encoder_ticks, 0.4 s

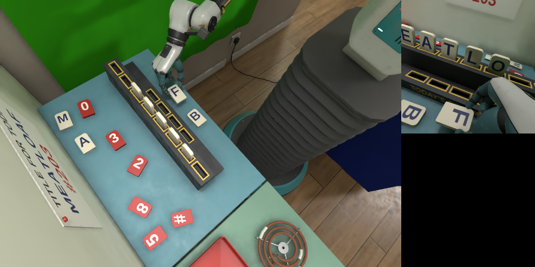R joints -10 54 111 64 -44 20, 437 -349 56, 6 43 -90, 100 0 7, 22, tips 15 21 124, 15 72 125, 6 44 68, -10 40 61, -21 39 55. Torso joints 354. Base. Camera 711 -7 738, -32 -22 -92, -75 65 11
1929,2663,3311,2771,1543,2276,22,15,21,124,15,72,125,6,44,68,-10,40,61,-21,39,55,354,0,0,2048

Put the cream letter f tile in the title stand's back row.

2003,2749,3297,2936,1520,1891,7,16,27,123,16,68,124,6,44,67,-10,41,59,-21,41,54,354,0,0,2048
